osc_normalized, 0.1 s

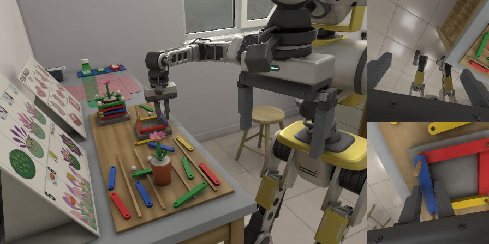R 286 -435 945, 0 0 -100, 93 -36 0, 22. L 447 140 1152, 0 0 -100, 0 -100 0, 110. Base. Camera 770 339 1355, -54 -72 -43, -78 62 -7

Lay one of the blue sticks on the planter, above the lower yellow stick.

[0.001, 0.001, 0.008, 0.000, 0.000, -0.007, 0.46, 0.000, 0.000, 0.000, 0.000, 0.000, 0.000, -1.00, 0.000, 0.000, 0.000]
